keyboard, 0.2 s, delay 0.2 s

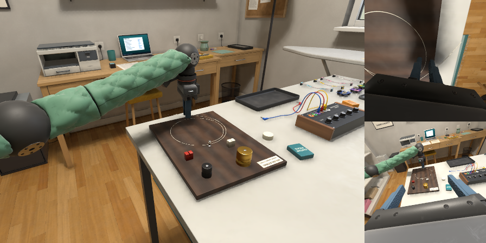R 300 50 241, -43 30 85, 88 -5 46, 110. L 10 337 723, 0 100 0, -23 0 97, 19. Camera 381, -1 46 89, 100 3 0

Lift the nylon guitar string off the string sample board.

L> f4
